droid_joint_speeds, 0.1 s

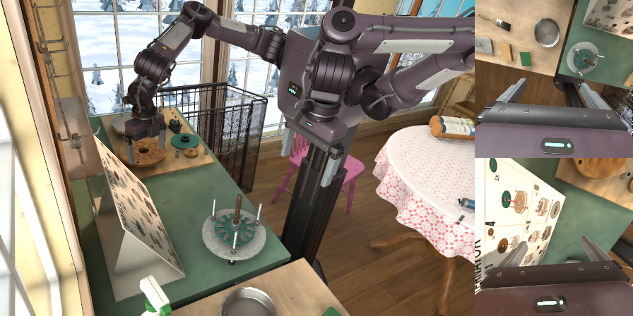R joints 108 23 -119 72 -74 23 31, 589 -179 233, 0 0 -100, -96 -28 0, 109. L joints -16 139 33 110 -78 47 137, 426 285 432, 0 0 -100, 0 -100 0, 110. Torso joints 858. Base. Camera 921 632 836, -54 -62 -57, -80 59 11

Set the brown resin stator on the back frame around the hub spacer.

[-0.01, 0.03, -0.01, -0.01, 0.02, 0.01, -0.04, 0.01, -0.04, 0.05, 0.05, -0.01, 0.02, 0.02, 0.06, 0.00, 0.000, 0.011, -0.044, -0.15]
